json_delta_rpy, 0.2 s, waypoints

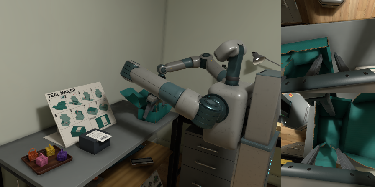R 627 -236 867, 0 5 -100, 99 17 1, 73. L 592 -48 823, 31 5 -95, -18 98 -1, 51. Camera -251 1096 1369, 60 -75 -27, -77 -63 5

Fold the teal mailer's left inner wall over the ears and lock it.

{"right": {"position": {"x": -0.4, "y": -1.6, "z": -15.1}, "rotation": {"roll": -0.3, "pitch": 0.7, "yaw": 0.2}, "grip": 0.58}, "left": {"position": {"x": -0.1, "y": 5.8, "z": -12.8}, "rotation": {"roll": 2.1, "pitch": -10.3, "yaw": -0.2}, "grip": 0.36}}
